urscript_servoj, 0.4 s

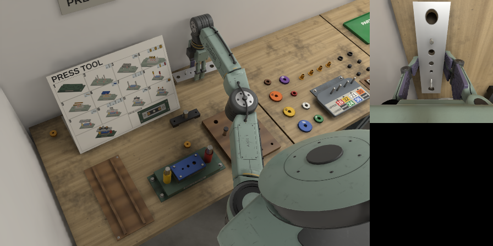R joints 48 98 -88 33 92 -98 -90, 829 -360 881, 0 0 -100, -97 24 0, 54. Torso joints 604. Base. Camera 135 382 1931, 40 -41 -82, -65 -76 6
servoj([0.8296, 1.7113, -1.5277, 0.5744, 1.6135, -1.7141, -1.5789])
rq_move(141)
set_torso([0.604])
set_base([0.000, 0.000, 0.0000])

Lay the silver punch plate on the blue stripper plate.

servoj([0.8288, 1.7140, -1.5262, 0.5725, 1.6134, -1.7169, -1.5798])
rq_move(161)
